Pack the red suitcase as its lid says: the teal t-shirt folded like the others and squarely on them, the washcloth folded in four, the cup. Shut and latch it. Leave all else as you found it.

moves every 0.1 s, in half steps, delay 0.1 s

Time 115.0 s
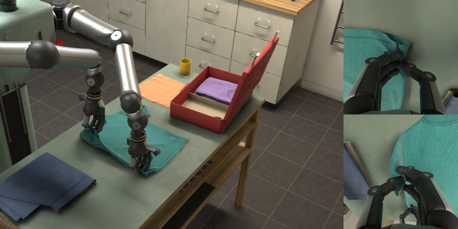C534 R430767612493599489565513575000t500496642i523502643m500513648r477502644e401658567 L481785575503600498443500418000t500507641i523494644m500490645r477492644e457679640

Lt500493497i500502500m500506498r500502500
hold
hold
Lt500492497r500502499
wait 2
Li500501500m500507498r500502500
hold
Lm500508498
Li500501500
L498502504498500502500t500492496r500502499
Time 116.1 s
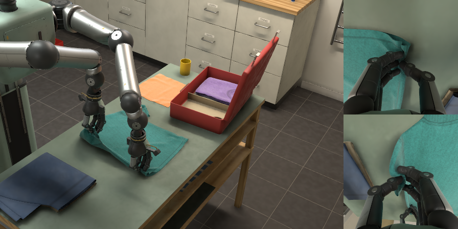C534 R430767612493599489564513575000t500496642i523502643m500513648r477502644e401658567 L481785575503600498443500418000t500506642i523497644m500489646r477494644e457679640

L500498504496500502500
L500492506492500504500
L500488506490500504500i500501500
L502484506488500504500
L502480508486500506500t500493497m500509497
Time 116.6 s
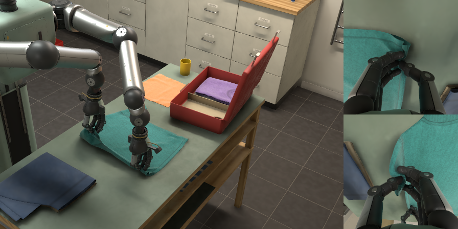C534 R431767612493599489564513575000t500496642i523502643m500513648r477502644e401658567 L482784576500600492443494418000t500504641i523498644m500488647r477495644e461678645

L504480510484500508500r500502500
L504482510482500508500
L506484512482500506500t500494497i500501500m500510497
L508486514482500506500t500493497
L508488514482500508500m500511496
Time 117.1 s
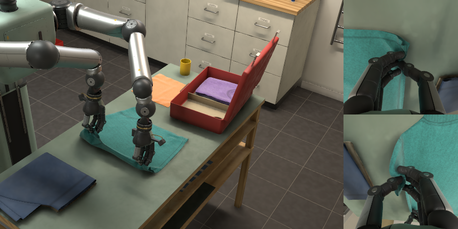C534 R431767612493599489564513575000t500496642i523502643m500513648r477502644e401658567 L483779578495597477444478420000t500503641i523498644m500488647r477496644e468676659

L508492516484500508500r500502499
L508492514486500506500i500501500
L506492512486500504500r500502500
L502494510490500504500t500495498m500510496
hold
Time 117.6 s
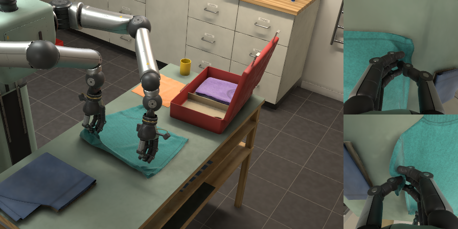C534 R431767612493599489564513575000t500496642i523502643m500513648r477502644e401658567 L486777582489592463446464424000t500500640i523499644m500489647r477498644e473678673

L498498500i500501500
Lt500495498m500511496
Lr500501500
Lt500495498i500501500
Lt500499500i500499501m500510497r500499501
Lt500505502i500496502m500506498r500495502
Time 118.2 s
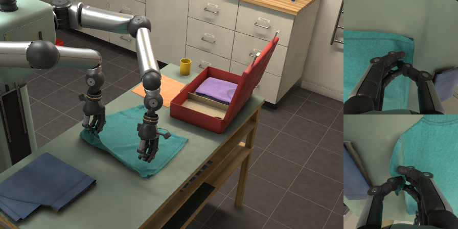C534 R431767612493599489564513575000t500496642i523502643m500513648r477502644e401658567 L486777582489592462446463425000t500500641i523500644m500489648r477499644e473678674

Lt500506503m500505499
L494498496504500498500t500506502i500495501m500504498r500496501
L488498490510500494500t500506502i500496501m500502499r500497501
L486498486514500492500t500509502i500493501m500498499r500494501
L486498486516500492500t500505502i500496501m500500499r500497501
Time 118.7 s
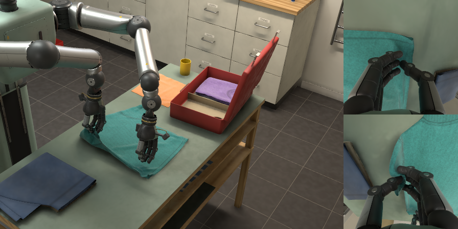C534 R431767612493599489564513575000t500496642i523502643m500513648r477502644e401658567 L485777581491594467445467423000t500507643i523495646m500491647r477493646e473677671

L486498486516500492500t500506501i500494501m500496500r500495501
L486498488516500492500t500502500i500498500m500499500r500499500
L486500488516500492500t500505500i500495500m500496500r500496500
L486500488516500492500t500501500i500499500m500499500r500499500
L486500488514500492500t500504500i500496500m500496500r500496500
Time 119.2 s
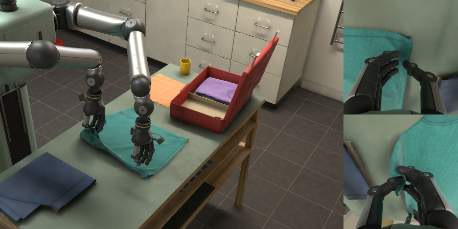C534 R431767612493599489564513575000t500496642i523502643m500513648r477502644e401658567 L482778577498598483443485419009t500514645i523488647m500487647r477488647e467675656

L488500488512500494500t500501500i500499500m500499500r500499500
L490502490512498494500t500504500i500495500m500496500r500495500
L490502492512498494500t500501500i500499500m500499500r500499500
L490504494510500496500t500504500i500496500m500496500r500496500
L492504494506500498500t500501500i500499500m500499500r500499500
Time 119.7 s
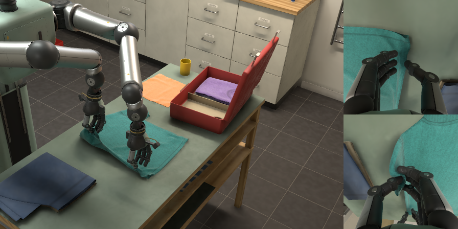C534 R431767612493599489564513575000t500496642i523502643m500513648r477502644e401658567 L480779575503600492444495418015t500517645i523485647m500484647r477485647e462675647

L494504498504500498500t500505500i500496500m500496500r500496500
L496506500504500498500t500507500i500493500m500494500r500493500
L498508500504500500500t500510500i500490500m500490500r500490500
L496512500t500511500i500489500m500489500r500489500
L496514500502500500500t500509500i500491500m500491500r500491500
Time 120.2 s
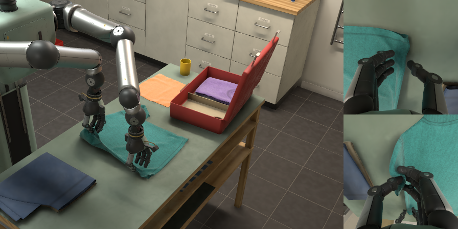C534 R430767612493599489564513575000t500496642i523502643m500513648r477502644e401658567 L479781574503600497444499417031t500525645i523476647m500476647r477476647e459676642

L498516500
L498514500
L498514500502500500500t500502500
L498508500
L496504502t500499500i500501500m500502500r500501500
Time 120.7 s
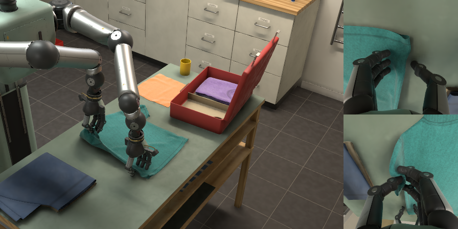C534 R430767612493599489564513575000t500496642i523502643m500513648r477502644e401658567 L479785574503600498444500417045t500532645i523469647m500469647r477469646e456679639

L498504504t500497500i500502500
Lt500499500i500501500m500501500r500500501
L500504506t500497500i500504500m500503500r500503501
L500504506t500497499i500502499r500501500
L500504506t500499500i500501500m500501500
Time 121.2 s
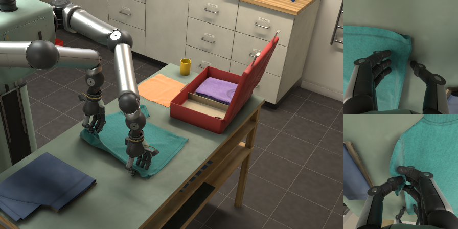C534 R430767612493599489564513575000t500496642i523502643m500513648r477502644e401658567 L480785575503600499444501417040t500530645i523472647m500473647r477472646e457679639

L500504506t500497500i500503500m500503500r500502500
L500502506t500496500i500504500m500505500r500503501
L500502508i500505500r500503501
L500502506t500496500i500504500m500504500r500503501
L500502506t500496500i500504500m500504500r500503500
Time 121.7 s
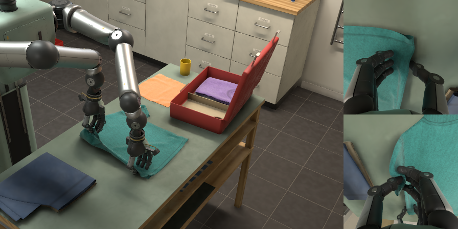C534 R430767612493599489564513575000t500496642i523502643m500513648r477502644e401658567 L480785576503600499444501417031t500526645i523477646m500477646r477477646e457679640

L500502506t500496500i500504500m500504500r500503500
L500502506t500496501i500504501m500504501r500503501
Lt500496500i500504500m500504500r500503501
L498502504t500496500i500505500m500504500r500503501
L500504506t500495500i500505500m500505500r500504501
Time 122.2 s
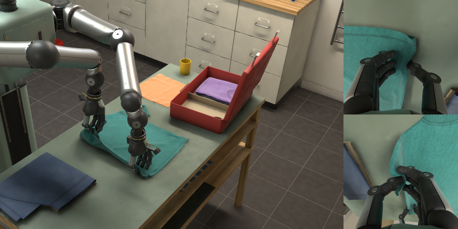C534 R430767612493599489564513575000t500496642i523502643m500513648r477502644e401658567 L481785577503600499444501417019t500520645i523483647m500483646r477483646e458679641

L500504506t500495500i500505500
L500502506t500495500i500505500m500504500r500503500
Lt500495500i500505500m500504500r500504500
L498504504t500495500i500505500m500504500
L498502504t500495500i500505500m500504500r500503501
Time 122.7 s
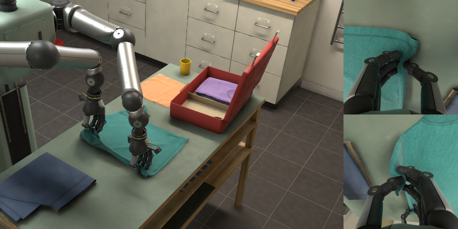C534 R430767612493599489564513575000t500496642i523502643m500513648r477502644e401658567 L482785578503600499444501417007t500514645i523490647m500489646r477489646e459679642

L498502504t500495500i500505500m500504500r500503501
Lt500495500i500505500m500504500r500503501
Lt500495500i500505500m500504501r500504501
Lt500494500i500505500m500505500r500504501
L496504500t500498499i500505499m500501499r500505500
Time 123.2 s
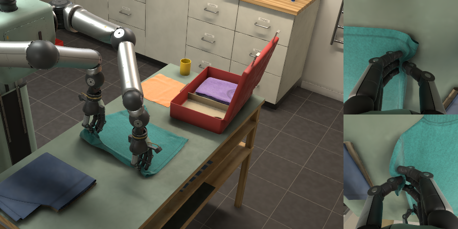C534 R430767612493599489564513575000t500496642i523502643m500513648r477502644e401658567 L482785579503600498444500417001t500511646i523496647m500492648r477493647e459679643

Li500504500m500501499r500506500
Lt500495498i500501500m500504499r500501500
Lt500489495i500503498m500507498r500502498
Lt500484493i500506497m500509497r500504497
Lt500482491i500507496m500511496r500506497
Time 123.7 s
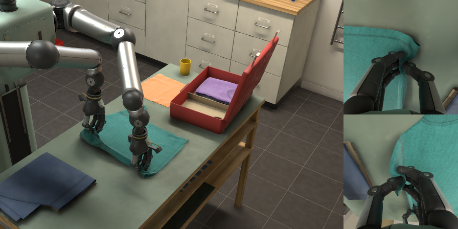C534 R430767612493599489564513575000t500496642i523502643m500513648r477502644e401658567 L482785579503600498444500417001t500510646i523500646m500491647r477497646e459679643

hold
Li500503498
hold
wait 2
L498502502496500502500
L498498504492500502500
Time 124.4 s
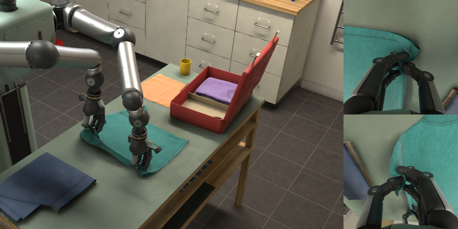C534 R430767612493599489564513575000t500496642i523502643m500513648r477502644e401658567 L482785578503600497444499417000t500508645i523505643m500490647r477501644e460678643

L500494506490500504500t500484492
L502490506488502506500
L502486506486502506500
L502484508484500506500
L504484510484500506500
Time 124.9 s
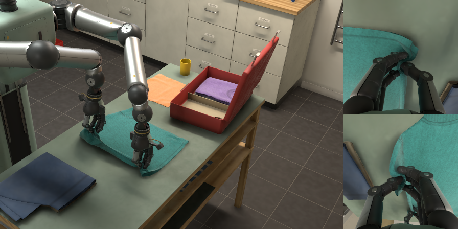C534 R431767612493599489564513575000t500496642i523502643m500513648r477502644e401658567 L483783580498599486443487419000t500506645i523505643m500489648r477501644e466677654

L504484510482500508500
L506486510482500508500
L506490512482500508500
L506492512484500508500
L508492512484500506500
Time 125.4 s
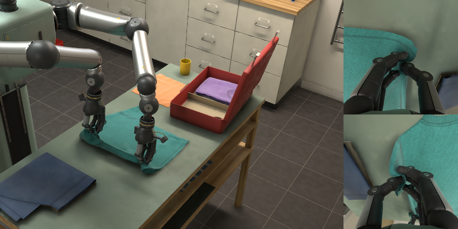C534 R431767612493599489564513575000t500496642i523502643m500513648r477502644e401658567 L485780582492596471444472422000t500505644i523505643m500488649r477501644e471677666

L506492510486500504500
L504494510488500504500
L500496506
hold
hold
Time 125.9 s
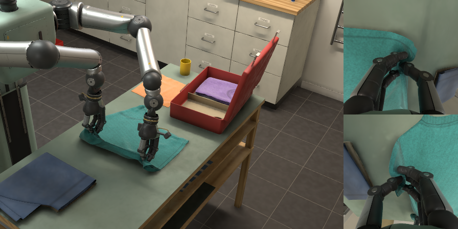C534 R431767612493599489564513575000t500496642i523502643m500513648r477502644e401658567 L486778584489592462445463425000t500505644i523505643m500488649r477501644e474679676

hold
hold
hold
L498500498
hold
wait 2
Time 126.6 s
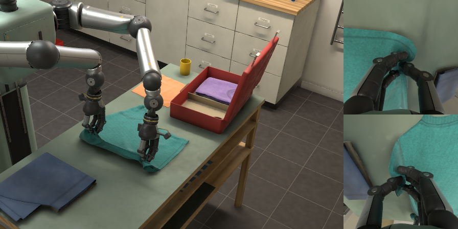C534 R431767612493599489564513575000t500496642i523502643m500513648r477502644e401658567 L486779584489592462445463425000t500505644i523505643m500488649r477501644e474679675

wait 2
R496498498
L496498498 B500501500
R494498496 L494498496 B500503500
R494498494 L494498494 B500504500
R494498494 L494498494 B500504500
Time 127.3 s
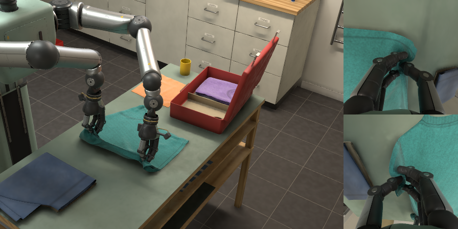C534 R430767612493599489565513575000t500496642i523502643m500513648r477502644e401658567 L486779584489592462445463425000t500505644i523505643m500488649r477501644e474679676

R492500492 L492498492 B500505500
R490500488 L490496488 B500506500
R488498488 L488496488 B500507500
R488498488 L488498488 B500508500
R488498486 L488498486 B500508500
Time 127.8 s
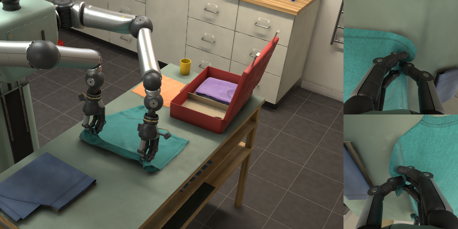C534 R431767612493599489565513575000t500496642i523502643m500513648r477502644e402658567 L486779584489592462445463425000t500505644i523505643m500488649r477501644e475679676

R488498484 L488498484 B500509500
R486498482 L486498482 B500510500
R484500482 L484498482 B499511500
R484500482 L484498482 B499512500
R484498480 L484498482 B500512500
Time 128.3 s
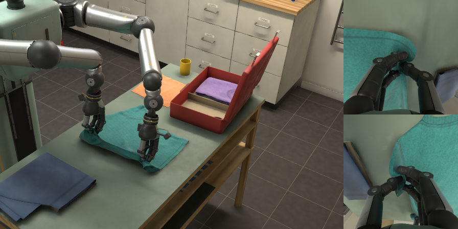C534 R430767612493599489565513575000t500496642i523502643m500513648r477502644e403658567 L486779584489592462445463425000t500505644i523505643m500488649r477501644e477680677

R482498478 L484498480 B500513500
R482500476 L484500478 B500514500
R482500476 L482498476 B500514500
R482498478 L480498476 B500515500
R480498476e486492480 L480498476 B500515500
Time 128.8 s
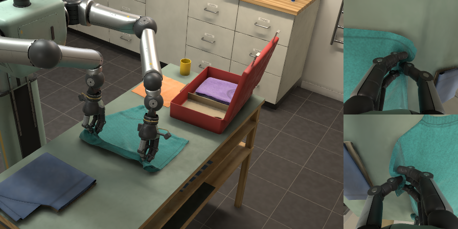C534 R431767612493599489565513575000t500496642i523502643m500513648r477502644e403657567 L487779583489592463445463425000t500505644i523505643m500488649r477501644e480681678

R480498476 L480498476 B500515500
R480498474 L480498476 B499516500
R480498472 L478498472 B499517500
R480498474 L480496474 B500517500
R480498474 L480496474 B500517500
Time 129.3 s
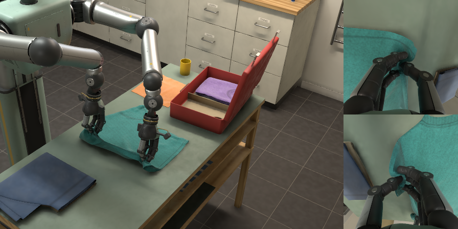C534 R430767612493599489565513575000t500496642i523502643m500513648r477502644e404656568 L486779584489592463445463425000t500505644i523505643m500488649r477501644e481681678

R480498472 L480498474 B500517500
R478498472 L478498472 B500517499
R478500472 L478498474 B500517500
R478500474 L478498474 B499517500
R480498474 L480498474 B499517500
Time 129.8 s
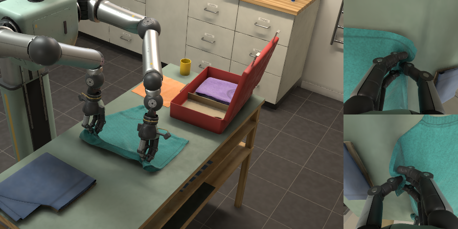C534 R430767611493599489565513575000t500496642i523502643m500513648r477502644e403655569 L487779584489592463445463425000t500505644i523505643m500488649r477501644e483682679

R478498474e478492480 L478498474 B500517500
R478498474 L478498474 B500517500
R480498474 L482500474 B500517500
R480498474 L480498474 B500517500
R480498476 L480498474 B500517500
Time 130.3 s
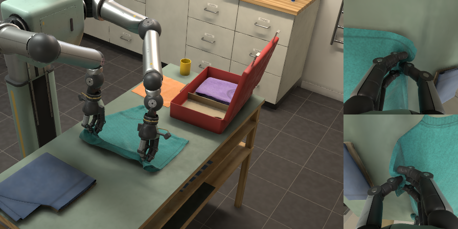C534 R430767612493599489565513575000t500496642i523502643m500513648r477502644e402653571 L487779584489592463445463425000t500505644i523505643m500488649r477501644e484683680

R480500476 L480498476 B500516500
R482500476 L480498478 B500515500
R482498476 L482498476 B500515500
R482498478 L484498476 B499515499
R484498480 L482496480 B499515500
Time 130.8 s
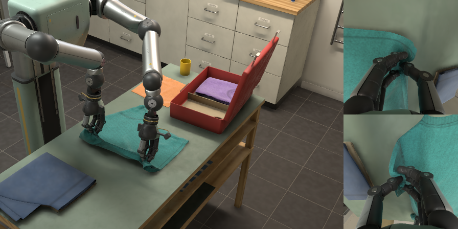C534 R430767611493599489565513575000t500496642i523502643m500513648r477502644e400653572 L487779583489592463445463425000t500505644i523505643m500488649r477501644e483684680

R484498480 L482496482 B500514500
R484498480e480494488 L486498482 B500513500
R484498480 L486500482 B500513500
R486498482 L486498482 B500512500
R486498486500500502500 L486496484 B500511500
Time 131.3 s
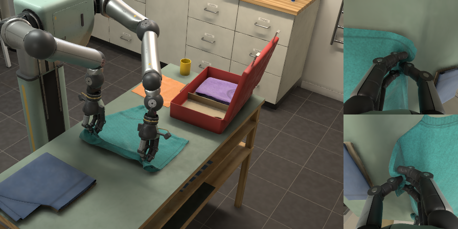C534 R431767612493599489565513575000t500496642i523502643m500513648r477502644e398652575 L487779584489592463445463425000t500505644i523505643m500488649r477501644e482685680

R488498486 L488498486 B500510500
R488498486 L486498488 B500510500
R490498488 L490498490 B500509500
R490498490 L490498490 B500508500
R490498490 L490498492 B500507500
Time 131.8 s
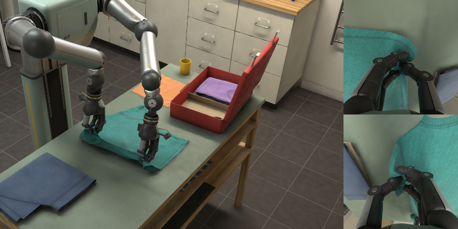C534 R431767612492599489565513575000t500496642i523502643m500513648r477502644e397652576 L487779584489592463445463425000t500505644i523505643m500488649r477501644e480686680

R492500492 L490496492 B499507500
R494498494 L494496494 B499506500
R494498496 L494498498 B500504500
R496498498 L496498500 B500503500
R496500498 L496498498 B500503500
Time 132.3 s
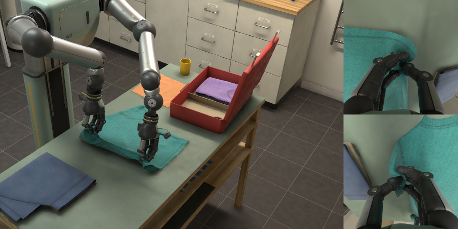C534 R430767612492599489565513575000t500496642i523502643m500513648r477502644e395652577 L487779584489592463445463425000t500505644i523505643m500488649r477501644e479686681

R498498500
hold
hold
R498498502 L498498502
hold
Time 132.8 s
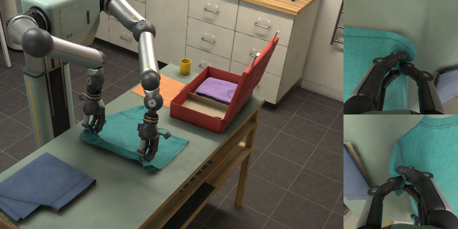C534 R430767612492599489565513575000t500496642i523502643m500513648r477502644e395652578 L487779584489592463445463425000t500505644i523505643m500488649r477501644e478687681

hold
hold
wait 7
R504498510496498502500 L500498506498498502500
R510498516494498504500 L502498508496496506500
R514496522492496506500 L506498512494496508500
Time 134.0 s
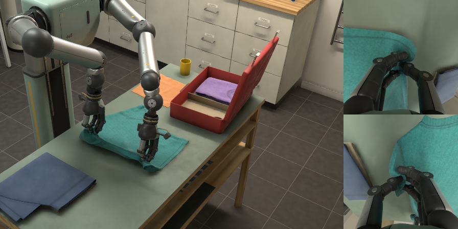C534 R431767613492599487564515576000t500496642i523502643m500513648r477502644e399652580 L486779583488592462447462425000t500505644i523505643m500488649r477501644e480687682

R516496524490496508500 L506498512492496508500
R518498526488494510500 L506498512490494508500
R518498530488494510500 L504500512490492510500
R520498532488494510500 L504500512490492512500
R520498534488492510500e564500558 L506498512490492514500
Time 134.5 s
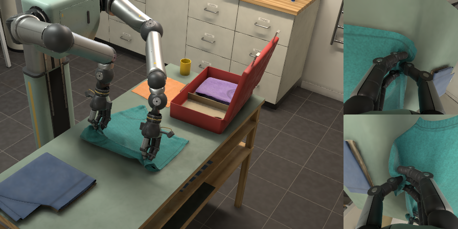C534 R435767618485597479559526576000t500496642i523502643m500513648r477502644e412652588 L488779585484588455453453425000t500505644i523505643m500488649r477501644e487689688

R522500534488492512500e568494574 L508498512490492514500
R524504534486492512500t500508496e568492584 L506500512490492514500
R524510536486492512500e564504584 L506500514490492514500
R524514538488492512500e558510586 L508498512490492514500
R522518536488492512500e553510590 L506500512490492514500
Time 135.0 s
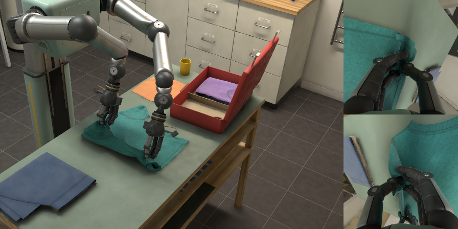C534 R441768627477591466550541576000t500496642i523502643m500513648r477502644e430652608 L490779588477581446466441427000t500505644i523505643m500488649r477501644e494694697

R520520532490492512500e544520584 L506502512490492512500
R518520528490492512500 L506504512492494512500
R516520526492492510500 L506502508492494512500
R512520520494492508500 L504504508492494512500
R510520518494494508500 L504504508494494510500
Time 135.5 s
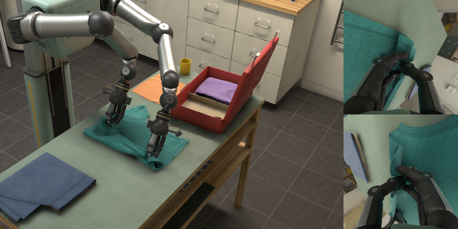C534 R447774636469584455538554575000t500496642i523502643m500513648r477502644e442659631 L492780591471572437479431431000t500505644i523505643m500488649r477501644e498700706

R508518516494494508500 L504504508494494510500
R506516514496496508500e512534530 L502504508494494508500
R504514510496496506500e508530520 L502504506496496506500
R502512508 L502502504496498506500
R500506504498498502500 L498500502498498504500
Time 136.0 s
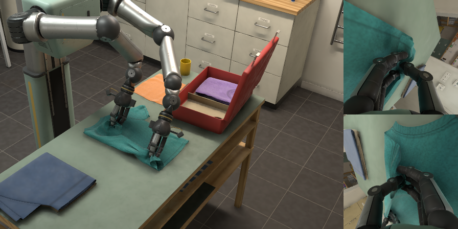C534 R449779639465579450530560574000t500496642i523502643m500513648r477502644e445666639 L494781592468567432488426433000t500505644i523505643m500488649r477501644e499705710

hold
hold
hold
hold
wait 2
R498504502
